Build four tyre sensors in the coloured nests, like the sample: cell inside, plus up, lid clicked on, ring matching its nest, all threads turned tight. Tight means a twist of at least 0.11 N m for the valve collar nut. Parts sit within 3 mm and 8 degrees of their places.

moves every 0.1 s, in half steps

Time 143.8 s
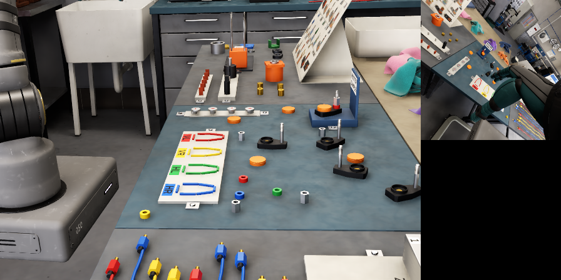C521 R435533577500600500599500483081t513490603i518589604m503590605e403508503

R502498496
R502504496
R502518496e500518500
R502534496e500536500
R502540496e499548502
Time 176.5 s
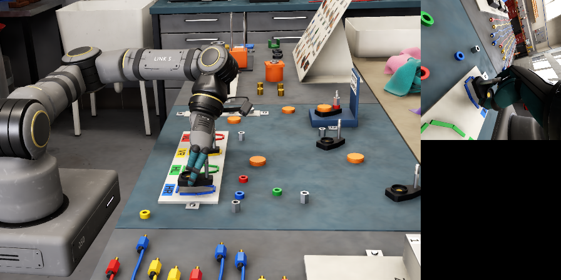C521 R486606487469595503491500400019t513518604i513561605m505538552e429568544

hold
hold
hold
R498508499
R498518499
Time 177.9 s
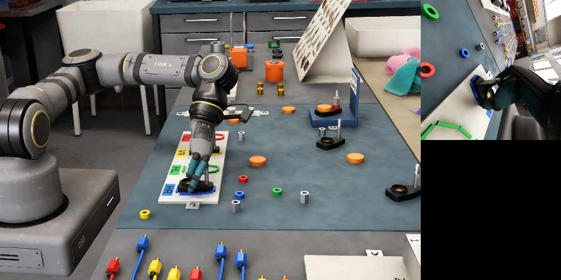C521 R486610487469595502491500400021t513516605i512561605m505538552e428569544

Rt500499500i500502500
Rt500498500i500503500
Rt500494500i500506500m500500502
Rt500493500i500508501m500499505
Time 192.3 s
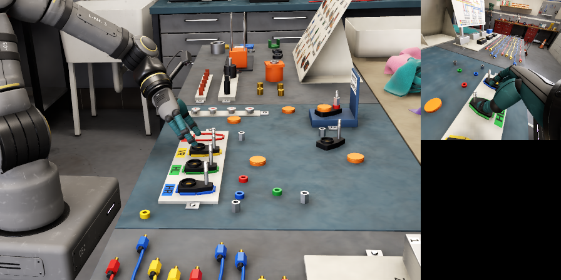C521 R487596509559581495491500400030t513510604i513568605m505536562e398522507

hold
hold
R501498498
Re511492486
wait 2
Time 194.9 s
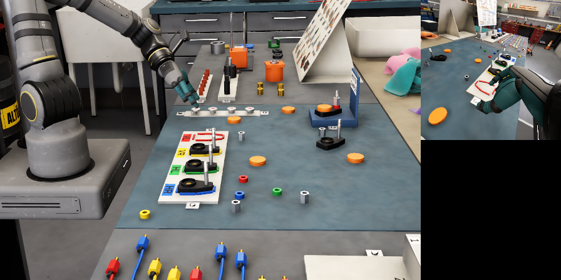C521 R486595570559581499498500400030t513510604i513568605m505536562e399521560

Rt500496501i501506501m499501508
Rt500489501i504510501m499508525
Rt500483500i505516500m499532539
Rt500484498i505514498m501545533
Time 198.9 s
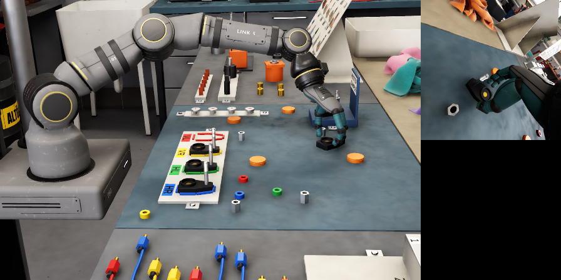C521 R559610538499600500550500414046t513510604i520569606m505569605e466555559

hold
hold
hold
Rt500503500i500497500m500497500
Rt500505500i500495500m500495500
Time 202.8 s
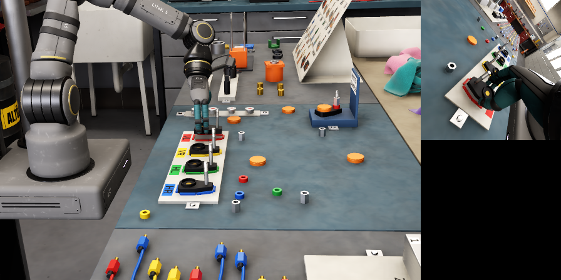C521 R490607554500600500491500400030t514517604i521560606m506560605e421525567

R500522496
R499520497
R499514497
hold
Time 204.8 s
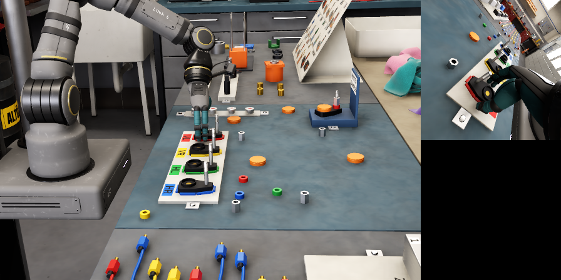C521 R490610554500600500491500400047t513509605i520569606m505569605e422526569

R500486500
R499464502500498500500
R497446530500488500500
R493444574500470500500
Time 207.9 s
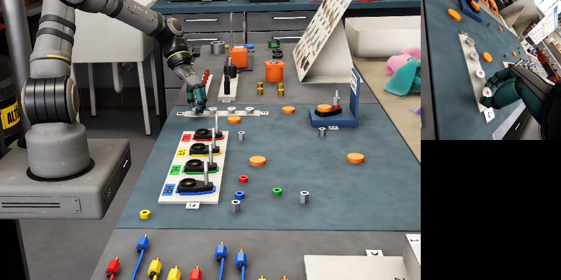C521 R485610601500600500551500414021t513522605i520555606m505556605e414530577

Rt500504500i500494500m500495500
Rt500501499i500498499m500499499
Rt500506499i499497499m500498499
Rt501511497i499496498m500497498
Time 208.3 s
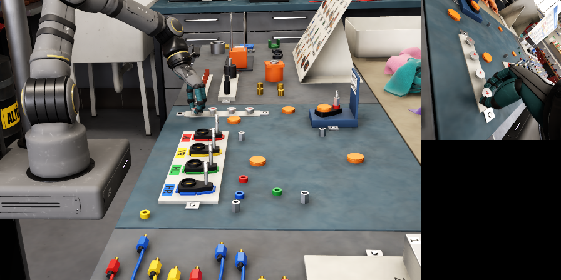C521 R485610601500600500551500414019t513522605i520553606m505554605e414530577

hold
R501488498t501511497i499494498m500495498
R502468496t501510498
R503438484500502500500
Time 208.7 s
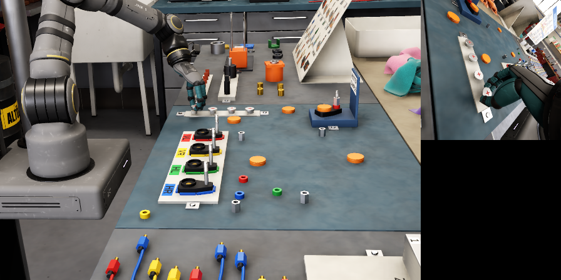C521 R485607601500600500551500414018t513523604i520553605m506554605e414530576

R509410464500508500500e494470457
R516408430500514500500e499466444
R526432392500522500500e504466437
R533462365500526500500
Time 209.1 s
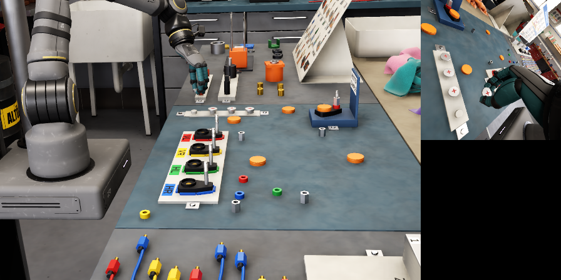C521 R488593588500600501543500410018t513523605i520553605m506554605e413524567

R538484349500530500500
R538494345499532502500
R536500344497532501500
R533500345497532501500
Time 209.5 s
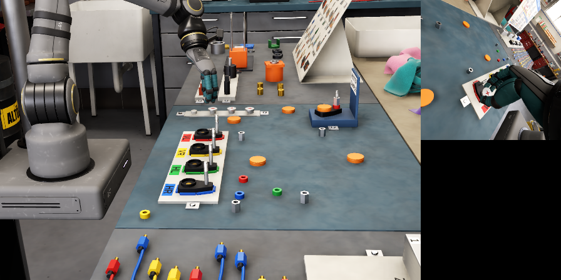C521 R494592562500600500526500403018t513523605i520553605m506554605e417520557

R529500345498532499500
R525500343500532500500
R516500343500530500500e518498482
R500500344500530500500e510494471
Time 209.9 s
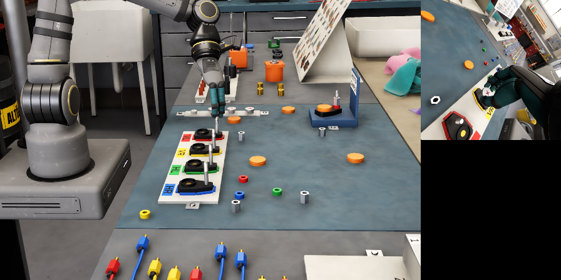C521 R498592536500600501507501400018t513523605i520553605m506554605e420519553

R473498349498528499500e495488437
R452506365498524499500e481484375
R437520392500518500500e471492337
R438534421500514500500e470504352
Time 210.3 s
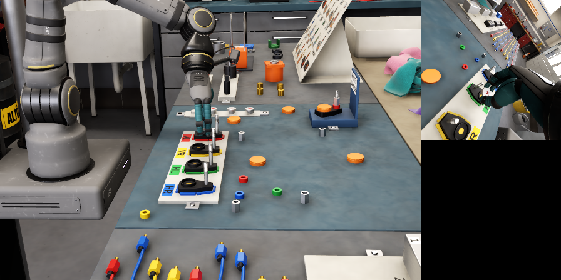C521 R490594514500600501493501400018t513523605i520553605m506554605e418517535

R457544452e482506422
R476546477
R490532493
hold
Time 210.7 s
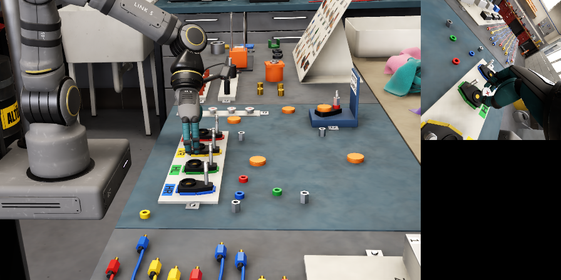C521 R485601509500600500491500400018t513523605i520553605m506554605e416518526

R501504498
hold
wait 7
R500500500
hold
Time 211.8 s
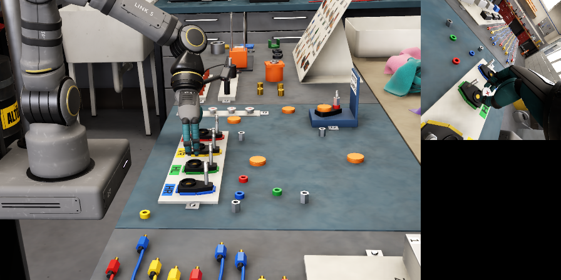C521 R486601509500600500491500400018t513523605i520553605m506554605e416518527

hold
hold
R502514501
R502526501
R502530501e518498596
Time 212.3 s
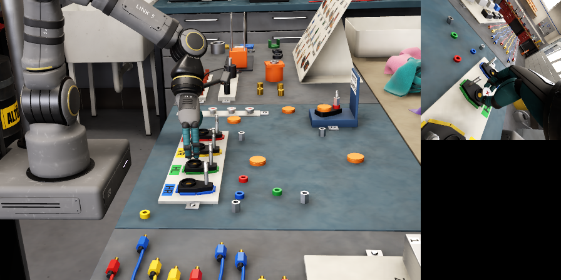C521 R486604510500600500491500400018t513523605i520553605m506554605e417517531

R503524499e517502593
R501516498e513504564
Rt501511497m499496499e507504530
R501504498
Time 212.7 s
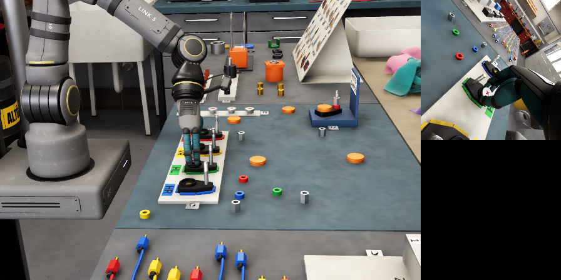C521 R486606510500600500491500400018t513523605i520553605m505553605e420517544

R501502498500500500500
hold
hold
R500502500t500505499i500497500m500499500
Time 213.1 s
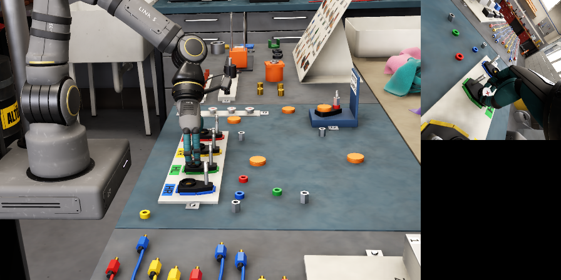C521 R486606510500600500491500400018t513523605i520553605m505553604e420518545

Rt499500500i500499500m501500500
Rt500499500i500501500m500501500
Rt500499500i500502500m500502500
Rt500499500i500503500m500503501
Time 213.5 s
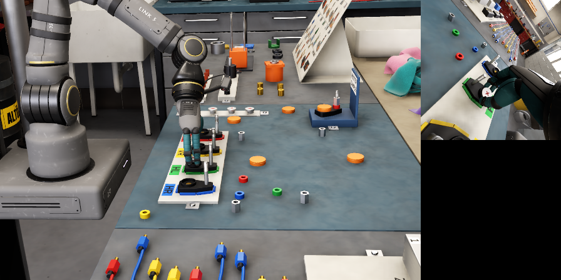C521 R486607510500600500491500400021t513521605i520554606m505554604e420518545

Rt500498500i500503500m500504501
Rt500494500i500509500m500510501
Ri500507500m500511501
Rt500497499m500512501
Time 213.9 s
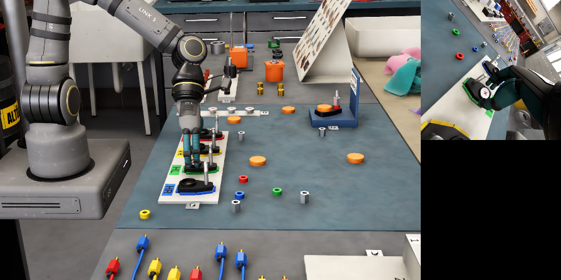C521 R486607510500600500491500400034t513516605i520562606m505563605e420518545

Rm500502501
Rm500498500
hold
Re499500493
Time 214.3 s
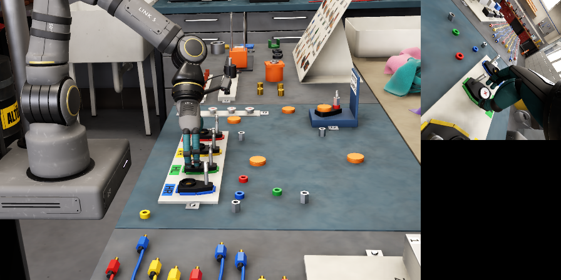C521 R486607510500600500491500400035t513516604i520563606m505563605e420518545

hold
R500488500
R500468500e481496406
R508442506500498500500e476500384
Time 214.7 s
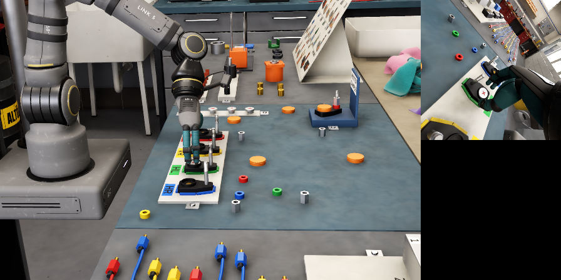C521 R486604510500600500491500400034t513516604i520563606m505563605e418517538

R524416514500496500500e482504409
R541420535500490500500e498502486
R555446556500486500500e517498588
R565476572500480500500e528504654
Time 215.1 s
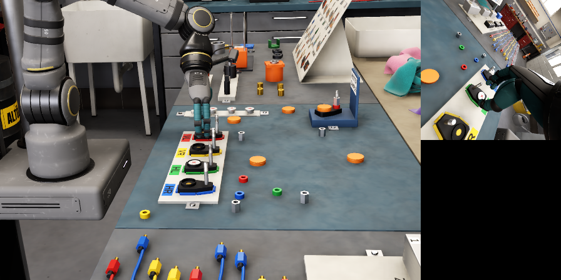C521 R492593516499600501497501400034t513516604i520563606m505563605e417517532

R565490594498474499500e524512643
R552498617498466499500e514514594
R535502637500458500500e501508549
R517502648502452501500e489504528
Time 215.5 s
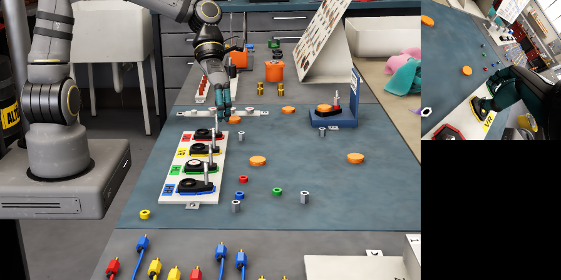C521 R501592537500600499517499402034t513516604i520563606m505563605e420519552

R503500653502450501500
R494500653502450501500
R490500653501452498500
R485500653501452498500
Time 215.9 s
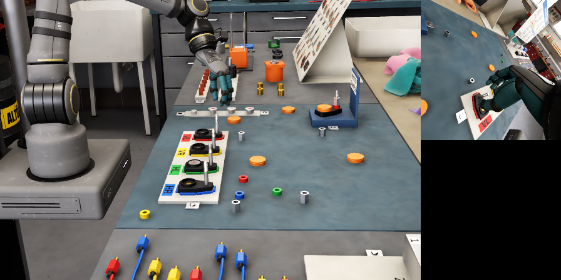C521 R500592564500600499545499411034t513516604i520563606m505563605e418520555

R485500653502450501500
R484500652502450501500
R485508644502452501500
R486524633502456501500
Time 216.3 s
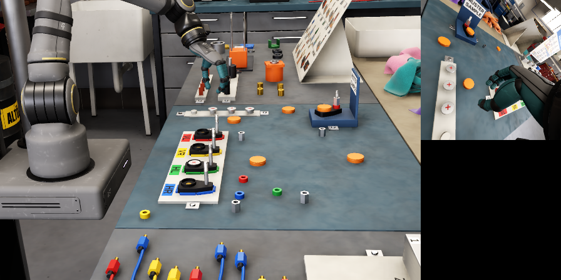C521 R497593590500600499569500428034t513516604i520563606m505563605e416522562

R489540601502468501500
R494550562502480501500
R498542526
R502526505
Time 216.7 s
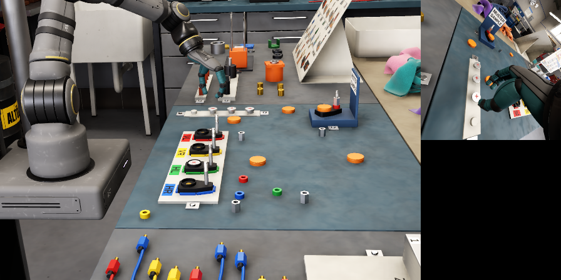C521 R496600601500600500577500436034t513516604i520563606m505563605e416526570

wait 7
R502498496
hold
hold
hold
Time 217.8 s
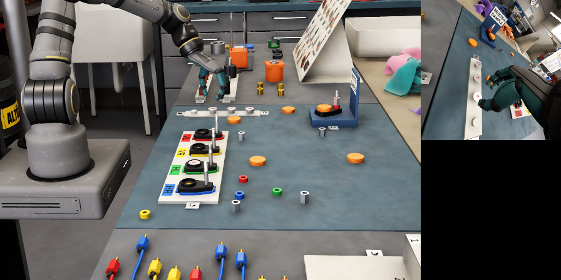C521 R496601600500600500577500436034t513516604i520563606m505563605e416526570

R499520497
R499542497
R499552497
R501546498
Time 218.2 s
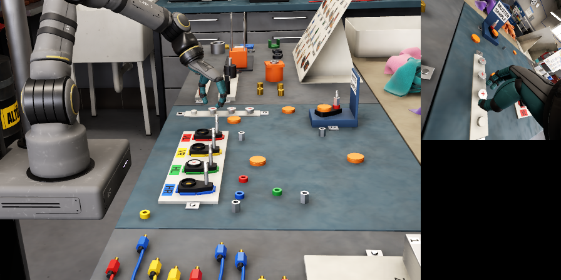C521 R496607600500600500577500436034t513516604i520563606m505563605e417527572

R501530498501500498500
hold
hold
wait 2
Rt500504500i500494499m500495500
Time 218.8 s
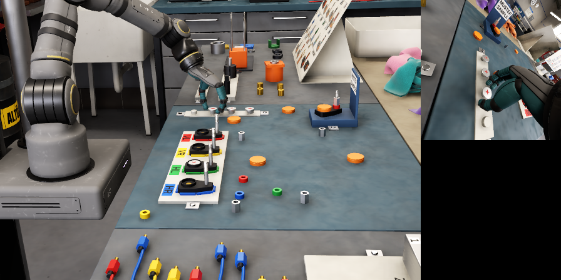C521 R496610600500600500577500436034t513516604i520563606m505563605e417528574

hold
Ri500494500m500495500
Rt500503500i500496500m500495500
Rt500503500i500496500m500495500
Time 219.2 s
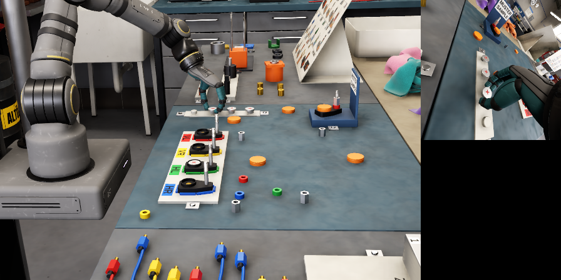C521 R496610601500600500577500436024t513520604i520556605m505557605e417528574

Ri500495500m500495500
Rt500503500i500496500m500495500
Rt500499500i500495500m501500500
Rt500503499i499499499m500499499
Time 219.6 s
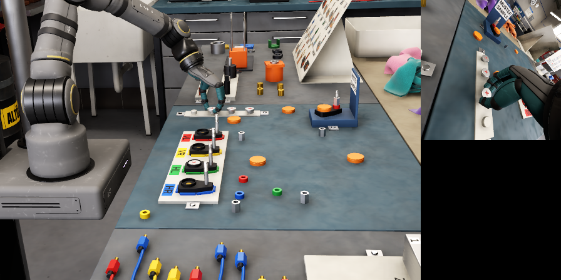C521 R496610600500600500577500436020t513520604i521552606m505553606e417528574

Rt500508498i499499499m500497498
Rt501511498i499498499m500496498
Rt501508499m500497499
R500488496m500496499e494498499
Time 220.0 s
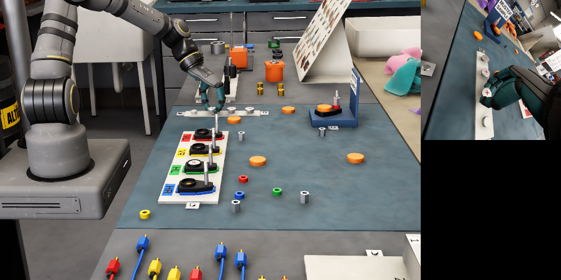C521 R496610601500600500577500436019t513522604i520553605m505553605e417528574

R500470496t500507499
R499448479500506500500
R495428455500516500500
R491432418500532500500t500508498i499496499
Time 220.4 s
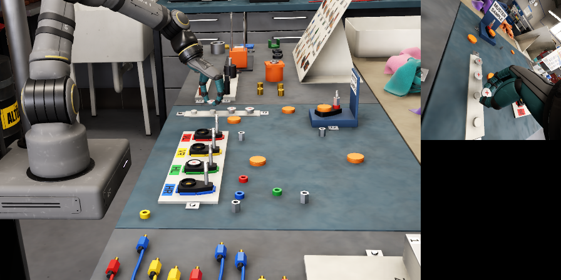C521 R496603598501600500575500434019t513522604i520552605m505553605e415526570

R485454386500544500500m500495498
R482478364499552502500
R480494354499556502500
R480500354499558502500
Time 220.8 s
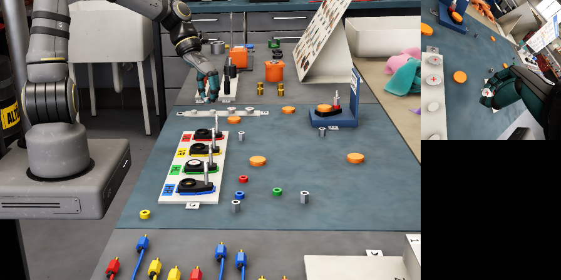C521 R493597577500600501554500416018t513522604i520552605m506553605e415520558

R481502357499556502500
R484510381499546502500
R488524419498532499500
R495528455498518499500
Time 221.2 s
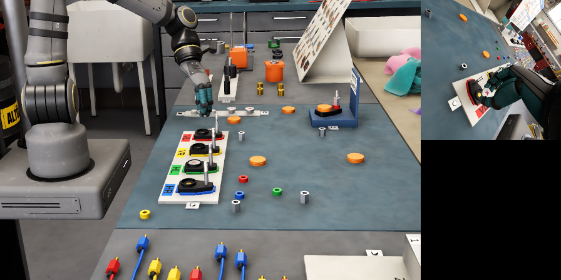C521 R490599557500600501529501404018t513522604i520552605m506553605e417518548

hold
hold
hold
hold
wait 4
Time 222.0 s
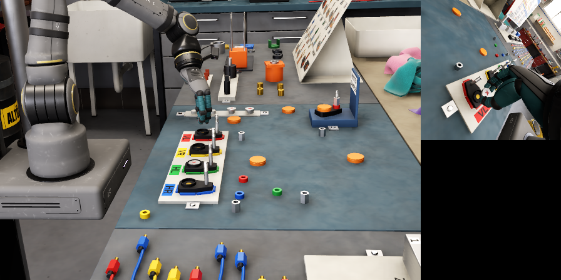C521 R490601554501600500525500403018t513522604i520552605m506553605e417518550

hold
R502514496
R502526496e499508533
R502532496
R502528496
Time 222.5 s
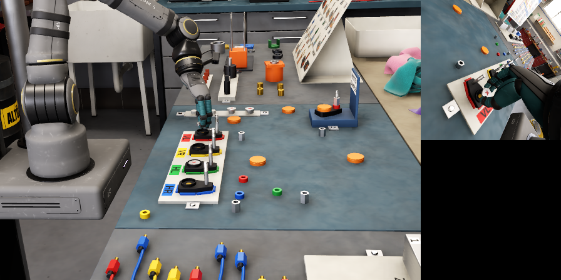C521 R490604554500600500525500403018t513522604i520552605m506553605e417519554

R501518498
hold
hold
R501500498
hold
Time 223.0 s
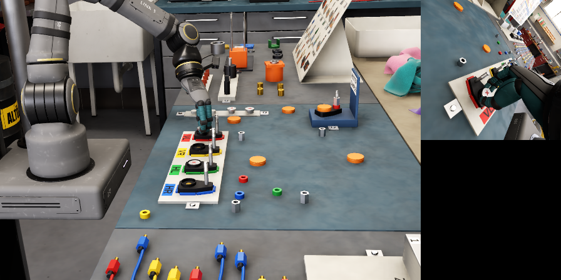C521 R490607554501600500525500403018t513522604i520552605m506553605e417520556

hold
Rt500504499i500498499m500498499
Rt500501500i500501500m500500501
Rt500499500m500501500
Rt500498500i500502500m500502500
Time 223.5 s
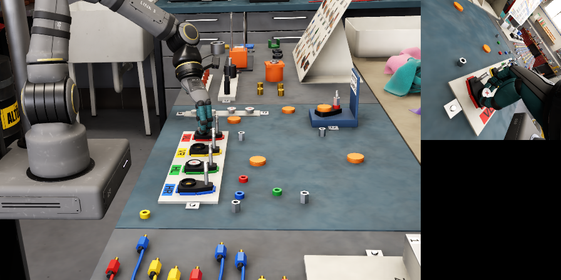C521 R490607554501600500525500403021t513521604i520553605m506554606e417520556

Rt500498500i500502500m500502499
Rt500497500i500503500m500503500
Rt500495500i500508500m500507500
Rt500497500m500507500
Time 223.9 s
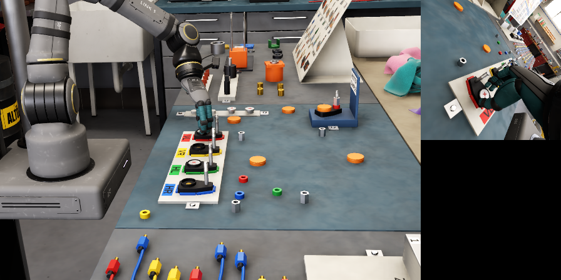C521 R490607554501600500525500403028t513517604i520557605m506558605e417520556

hold
hold
hold
hold
R501486498
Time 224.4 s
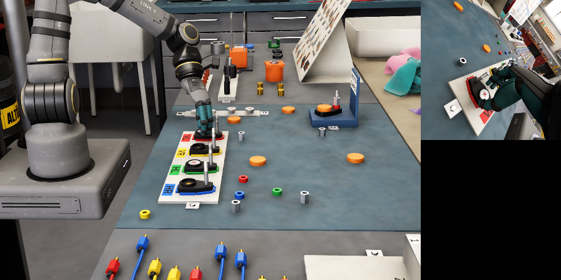C521 R490607554501600500525500403034t512516604i520562605m506563605e417520556

R500464500
R507434508500490500500
R518406522500476500500
R536410549499448502500
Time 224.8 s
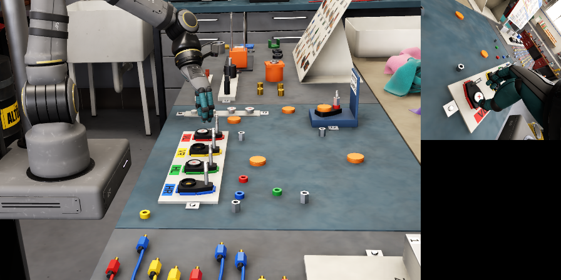C521 R491597556501600500530500405034t512516604i520562605m506563605e417518547

R557440583499418502500
R568474607500392500500
R568492616500378500500
R558498609501374498500
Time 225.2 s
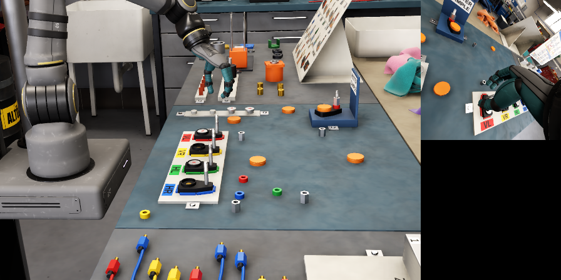C521 R501590572499600500576501435034t512516604i520562605m506563605e416518547

R547498601501374498500
R534500590501376498500
R522498578503380499500
R514504567503386499500
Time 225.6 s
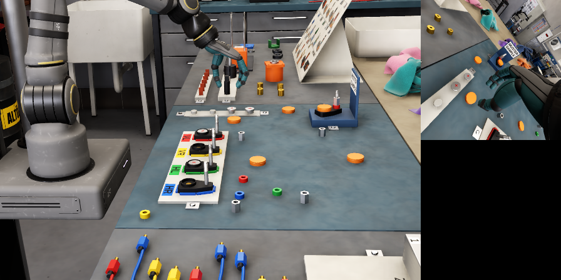C521 R507590588498600499600502503034t512516604i520562605m506563605e417518547

R509516560504394497500
R508534553504402497500e538510514
R508548539504426497500e545512513
R506556523504452497500
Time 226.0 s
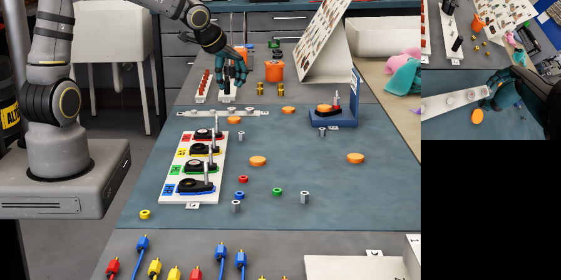C521 R508595598499600499582501557034t512516604i520562605m506563605e423519550

R504546511
R501528503
hold
hold
